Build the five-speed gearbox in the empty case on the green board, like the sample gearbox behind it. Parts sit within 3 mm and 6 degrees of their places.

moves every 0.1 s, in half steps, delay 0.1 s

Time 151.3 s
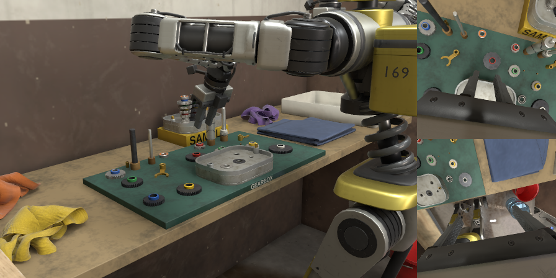C517 R590526558500600500572500570110e656498574 L490573528470590532572500570033e471507453

L397480491
L394480492
L392482491
L392484491
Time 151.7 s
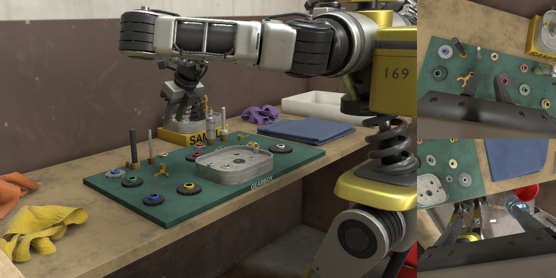C517 R590526558500600500572500570110e656498574 L471569527466587536572500570033e469506440

L395488490
L399494489e499498485
L417502492
L442508495
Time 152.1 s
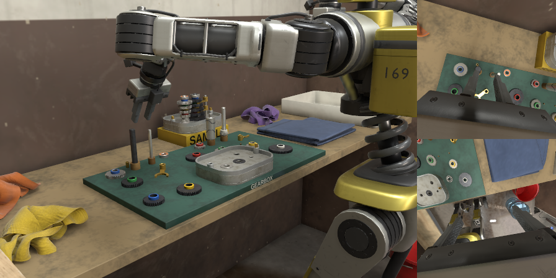C517 R590526558500600500572500570110e656498574 L446566525466587536572500570033e468506434

L473512498
L492508499
L500504500
hold
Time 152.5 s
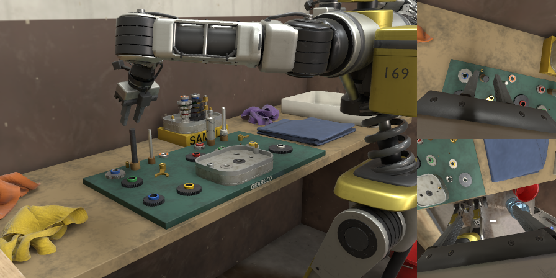C517 R590526558500600500572500570110e656498574 L441568524466587536572500570033e468507434

L500500500
hold
L500502500
L501516503
L500532504
L501544503
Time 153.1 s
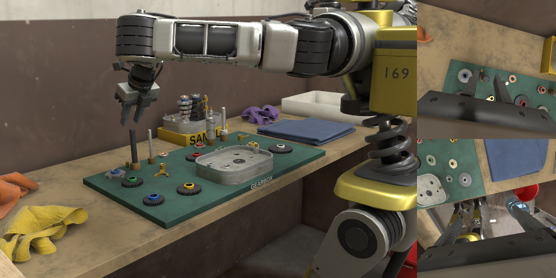C517 R590526558500600500572500570110e656498574 L441570524466587536572500570033e468508434

L501546503
L500538500
L500522500
L501510498
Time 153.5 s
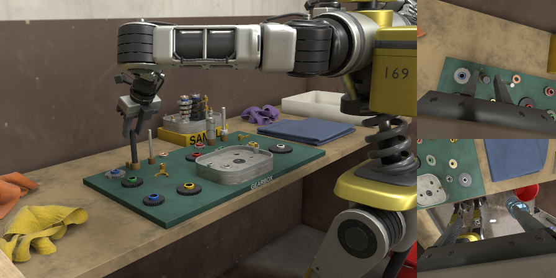C517 R590526558500600500572500570110e656498574 L441578525466587536572500570033e468512436

hold
hold
hold
L500500500500500500467
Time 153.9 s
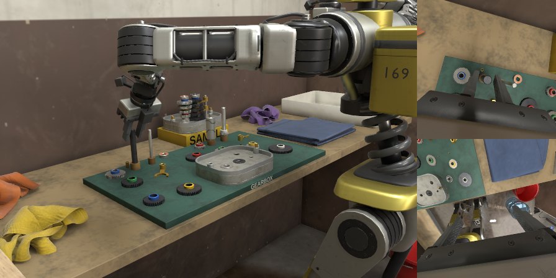C517 R590526558500600500572500570110e656498574 L441580525466587536572500570033e468512436

hold
hold
hold
L500490500
L500474500
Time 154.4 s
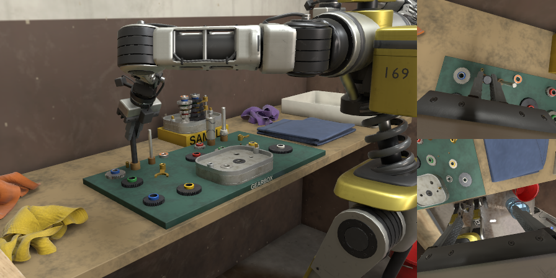C517 R590526558500600500572500570110e656498574 L441580525466587536572500570016e468512436

L504458500502500501500
L518452498
L540456496
L569464494e502474490
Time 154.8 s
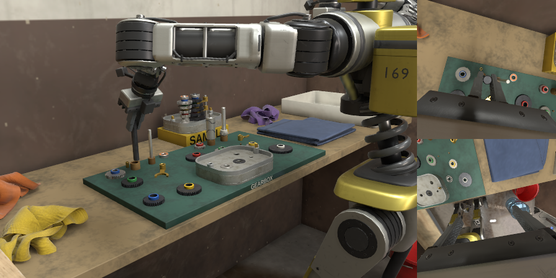C517 R590526558500600500572500570110e656498574 L444572524465587536572500570016e468510434

L588474488
L599480486
L602486485
L604488486
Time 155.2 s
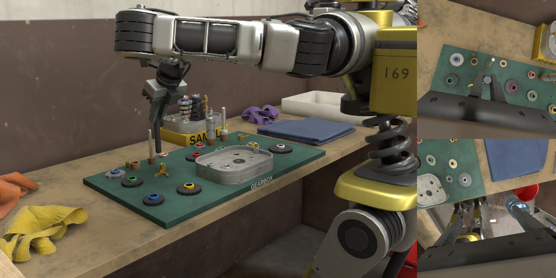C517 R590526558500600500572500570110e656498574 L460567522465587536572500570016e468506432

L603490488
L603492488e503486531
L604496486e504486540
L604496486e507488550
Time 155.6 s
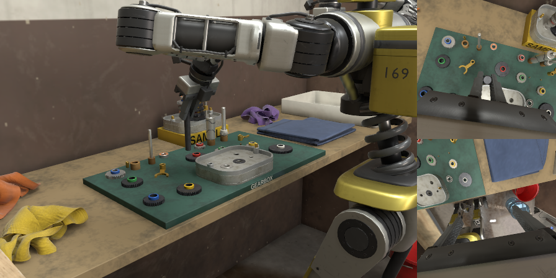C517 R590526558500600500572500570110e656498574 L482565519465587536572500570016e469504436

L604498486e510492559
L603498488e514494570
L597504488e517498573
L586512488e525504576
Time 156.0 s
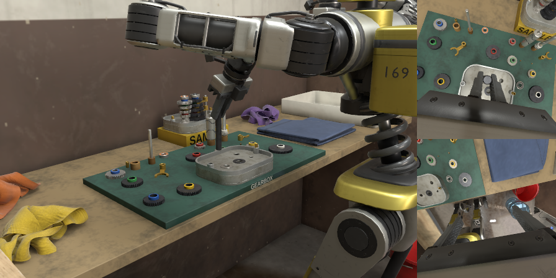C517 R590526558500600500572500570110e656498574 L503564516465586536572500570016e471502448

L563518492e518510558
L536526496e512516537
L513528499e504516517
L503518499
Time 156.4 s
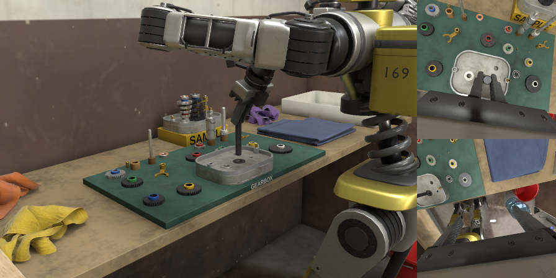C517 R590526558500600500572500570110e656498574 L517569514465587536572500570016e475504461

L500506500
hold
hold
hold
L500506500
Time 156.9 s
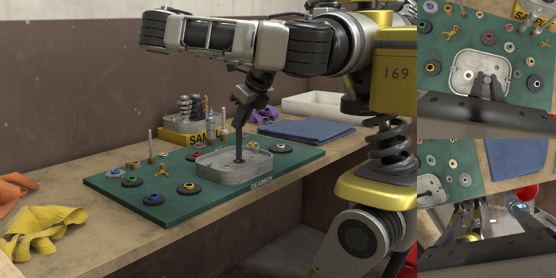C517 R590526558500600500572500570110e656498574 L517571514465587536572500570016e475505462

L500514500
L500520500
L500518500
L500518500
